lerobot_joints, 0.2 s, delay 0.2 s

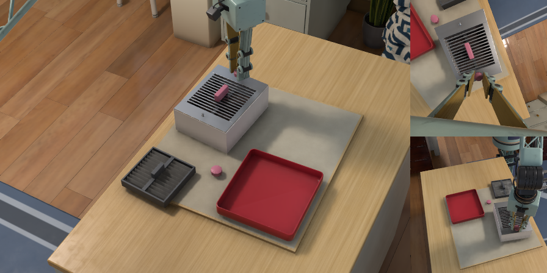R joints 18 58 65 0 56 -166, 974 -305 926, 0 0 -100, 53 85 0, 26. Torso joints 159. Camera -131 -905 2001, 58 37 -73, 50 -86 -5
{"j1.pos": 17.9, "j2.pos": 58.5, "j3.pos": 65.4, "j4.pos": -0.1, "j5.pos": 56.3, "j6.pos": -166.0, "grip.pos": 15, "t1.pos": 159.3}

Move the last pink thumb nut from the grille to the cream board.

{"j1.pos": 18.5, "j2.pos": 56.9, "j3.pos": 65.7, "j4.pos": -0.1, "j5.pos": 57.5, "j6.pos": -153.5, "grip.pos": 12, "t1.pos": 159.4}
